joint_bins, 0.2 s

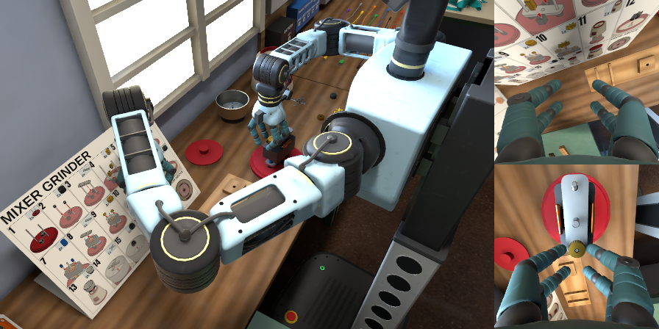R joints 77 18 -83 114 -100 98 99, 341 9 135, -1 0 -100, -100 9 1, 27, tips 18 -22 131, 19 22 131, -19 17 129, -19 -17 129. L joints 81 77 -71 110 -89 100 -70, 426 358 200, -1 0 -100, -23 -97 0, 43, tips 19 30 131, 19 -30 131, -19 -29 131, -19 30 131. Torso joints 669. Base. Camera -69 674 815, 42 -57 -70, -81 -58 0

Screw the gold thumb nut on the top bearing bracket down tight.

132 130 124 135 131 125 45 64 128 128 128 128 128 128 128 129 129 128 127 129 128 128 128 128 128 128 128 99 128 128 128 128 128 128 128 128 128 128 128 128 128 128 128 128
